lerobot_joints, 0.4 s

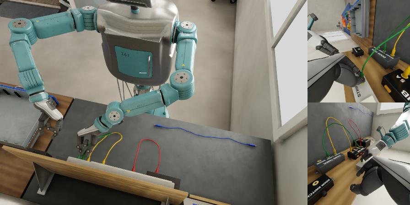R joints 108 48 -101 92 92 -38 -66, 624 -203 1180, 77 -14 -62, 0 97 -23, 17, tips 15 25 124, 15 69 125, 6 44 74. L joints 96 12 -101 74 59 -28 -25, 648 -50 1122, 79 3 -61, 0 100 5, 0, tips 16 -40 125, 15 -61 127, 7 -45 63. Torso joints 390. Base. Camera 840 281 1947, -51 -12 -85, -24 97 0
{"right_j1.pos": 107.8, "right_j2.pos": 47.8, "right_j3.pos": -101.4, "right_j4.pos": 92.3, "right_j5.pos": 91.7, "right_j6.pos": -38.4, "right_j7.pos": -65.8, "right_grip.pos": 18, "right_thumb_x.pos": 15.1, "right_thumb_y.pos": 24.7, "right_thumb_z.pos": 124.3, "right_index_x.pos": 15.0, "right_index_y.pos": 69.5, "right_index_z.pos": 125.5, "right_middle_x.pos": 6.5, "right_middle_y.pos": 43.6, "right_middle_z.pos": 74.0, "left_j1.pos": 96.5, "left_j2.pos": 12.1, "left_j3.pos": -100.6, "left_j4.pos": 73.9, "left_j5.pos": 59.3, "left_j6.pos": -28.0, "left_j7.pos": -24.9, "left_grip.pos": 0, "left_thumb_x.pos": 15.5, "left_thumb_y.pos": -39.6, "left_thumb_z.pos": 124.7, "left_index_x.pos": 15.3, "left_index_y.pos": -60.6, "left_index_z.pos": 126.9, "left_middle_x.pos": 6.6, "left_middle_y.pos": -45.4, "left_middle_z.pos": 62.9, "t1.pos": 390.4, "forward.pos": 0.0, "left.pos": 0.0, "turn_left.pos": 0.0}

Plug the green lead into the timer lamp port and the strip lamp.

{"right_j1.pos": 107.8, "right_j2.pos": 47.8, "right_j3.pos": -101.4, "right_j4.pos": 92.3, "right_j5.pos": 91.8, "right_j6.pos": -38.3, "right_j7.pos": -65.9, "right_grip.pos": 17, "right_thumb_x.pos": 15.3, "right_thumb_y.pos": 24.7, "right_thumb_z.pos": 124.3, "right_index_x.pos": 15.4, "right_index_y.pos": 69.8, "right_index_z.pos": 124.7, "right_middle_x.pos": 6.4, "right_middle_y.pos": 43.3, "right_middle_z.pos": 74.2, "left_j1.pos": 96.4, "left_j2.pos": 12.2, "left_j3.pos": -100.3, "left_j4.pos": 74.6, "left_j5.pos": 58.2, "left_j6.pos": -28.5, "left_j7.pos": -24.0, "left_grip.pos": 1, "left_thumb_x.pos": 15.5, "left_thumb_y.pos": -37.1, "left_thumb_z.pos": 124.9, "left_index_x.pos": 15.3, "left_index_y.pos": -62.7, "left_index_z.pos": 126.9, "left_middle_x.pos": 6.6, "left_middle_y.pos": -45.4, "left_middle_z.pos": 62.9, "t1.pos": 390.4, "forward.pos": 0.1, "left.pos": 0.0, "turn_left.pos": 0.0}
